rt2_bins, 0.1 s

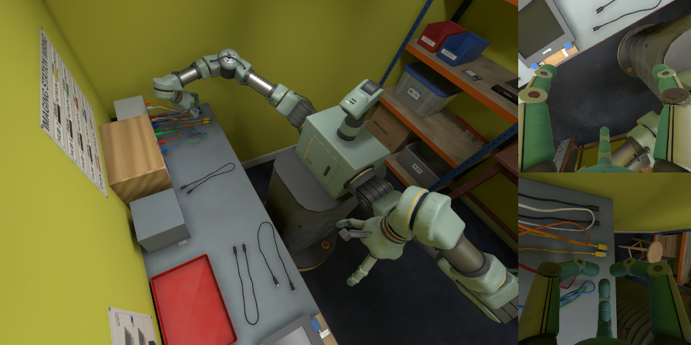R 394 -569 922, -51 -26 -82, -76 57 30, 18, tips 0 -17 133, 14 8 133, -15 8 132. L 270 334 1126, 0 0 -100, 0 -100 0, 142, tips 0 82 147, 71 -41 147, -71 -41 147. Base. Camera 630 328 1714, -34 -45 -82, -86 49 9

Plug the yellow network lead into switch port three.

0 124 127 123 128 127 106 222 128 128 128 128 128 128 128 128 128 128 128 128 128 128 128 0 128 128 128 128 128 128 128 128 128 128 128 128
